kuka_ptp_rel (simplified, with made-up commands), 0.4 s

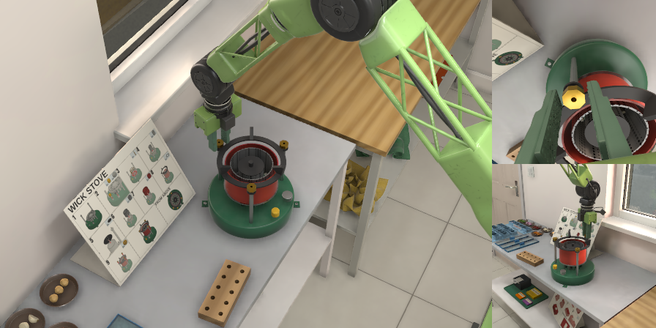R joints 6 46 97 0 37 11, 900 -93 173, 0 0 -100, -29 -96 0, 30. Torso joints 609. Base. Camera 246 886 1445, 33 -57 -75, -86 -51 0

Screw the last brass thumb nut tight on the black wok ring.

PTP_REL {A1 0.02, A2 -0.01, A3 0.01, A4 0.13, A5 -0.02, A6 -35.28}
GRIP(29.0)
